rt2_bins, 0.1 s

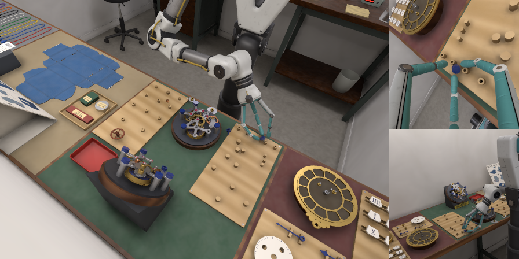R 246 205 895, 26 66 -71, -1 -73 -68, 32, tips 0 -22 200, 20 11 200, -19 11 200. Camera 827 175 1547, -56 -25 -79, -50 86 8

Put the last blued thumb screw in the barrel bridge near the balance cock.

0 128 129 128 128 128 128 209 128 128 128 128 128 128 128 128 128
